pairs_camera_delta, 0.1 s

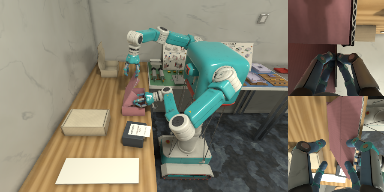R -78 -146 924, -13 80 59, 69 50 -52, 62, tips 0 -38 123, 38 0 123, 0 38 123, -38 0 123. L -59 38 935, -96 24 16, 21 97 -15, 1, tips 0 7 122, 7 0 123, 0 -7 122, -8 0 122. Base. Camera 692, 3 -81 -59

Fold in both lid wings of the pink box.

R: position x=+1 y=+4 z=+2 rotation rx=+0.0 ry=-0.2 rz=-0.1 grip=+1 thumb thumb_x=+0 thumb_y=+0 thumb_z=+0 index index_x=+0 index_y=+0 index_z=+0 middle middle_x=+0 middle_y=+0 middle_z=+0 ring ring_x=-1 ring_y=+0 ring_z=+0 | L: position x=+0 y=+0 z=+0 rotation rx=-0.1 ry=-0.2 rz=+0.0 grip=-1 thumb thumb_x=+1 thumb_y=-23 thumb_z=-17 index index_x=-36 index_y=+0 index_z=-33 middle middle_x=+3 middle_y=+34 middle_z=-33 ring ring_x=+33 ring_y=+0 ring_z=-29 | base forward=+0 left=+0 turn_left=+0.0
